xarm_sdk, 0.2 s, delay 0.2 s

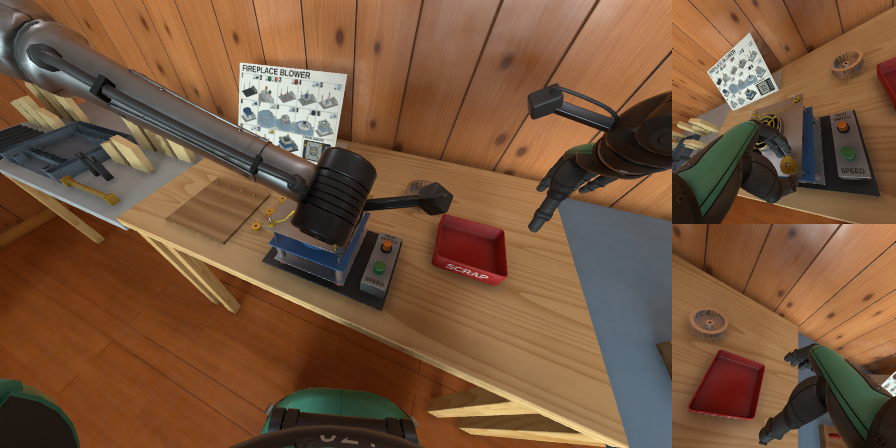R 441 -323 220, 0 0 -100, 82 -57 0, 96, tips 15 -12 123, 21 106 124, 4 106 125, -13 107 122, -28 104 102. L 384 19 169, 1 0 -100, -99 -15 -1, 33, tips 15 -23 124, 24 -70 125, 7 -71 125, -10 -41 61, -22 -39 57. Base. Head 4 41. Camera 140 6 488, 66 5 -75, 7 -100 -1
right.set_servo_cartesian([440.8, -322.9, 220.3, -179.8, 0.0, 55.1])
right.set_gripper_position(850)
right.move_thumb(15.0, -12.0, 123.1)
right.move_index(21.1, 105.6, 124.2)
right.move_middle(4.0, 106.2, 125.3)
right.move_ring(-12.5, 106.7, 121.6)
right.move_little(-28.1, 104.4, 102.2)
left.set_servo_cartesian([384.0, 19.2, 168.8, -179.6, 0.1, -81.4])
left.set_gripper_position(292)
left.move_thumb(14.8, -22.7, 124.3)
left.move_index(23.9, -70.4, 125.3)
left.move_middle(6.5, -71.0, 125.4)
left.move_ring(-10.4, -40.8, 61.5)
left.move_little(-21.7, -39.2, 57.1)
base.move(0.0, 0.0, 0.0)
head.move(4.0, 41.1)

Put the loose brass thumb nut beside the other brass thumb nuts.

right.set_servo_cartesian([440.9, -322.8, 220.5, -179.8, 0.1, 55.1])
left.set_servo_cartesian([383.3, 20.4, 169.9, -179.4, 0.7, -129.0])
left.set_gripper_position(290)
left.move_thumb(14.3, -22.4, 124.3)
left.move_index(23.9, -70.1, 125.3)
left.move_middle(6.6, -71.0, 125.5)
left.move_ring(-10.4, -40.8, 63.5)
left.move_little(-20.7, -39.2, 59.1)
base.move(0.1, -0.1, 0.0)
